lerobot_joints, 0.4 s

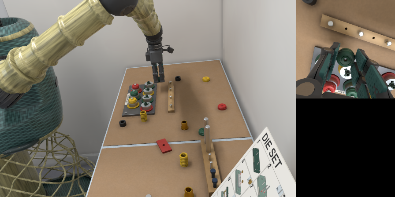R joints 122 17 53 107 -64 -59 86, 664 46 85, 0 0 -100, -23 -97 0, 34. Torso joints 532. Base. Camera 448 -1187 676, 10 87 -49, 97 -19 -13
{"j1.pos": 122.3, "j2.pos": 16.9, "j3.pos": 53.3, "j4.pos": 107.4, "j5.pos": -64.3, "j6.pos": -58.9, "j7.pos": 86.3, "grip.pos": 31, "t1.pos": 532.3, "forward.pos": 0.0, "left.pos": 0.0, "turn_left.pos": 0.0}

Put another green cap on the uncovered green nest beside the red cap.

{"j1.pos": 122.4, "j2.pos": 11.6, "j3.pos": 54.7, "j4.pos": 109.4, "j5.pos": -64.3, "j6.pos": -56.5, "j7.pos": 93.9, "grip.pos": 26, "t1.pos": 531.7, "forward.pos": 0.0, "left.pos": 0.0, "turn_left.pos": 0.0}
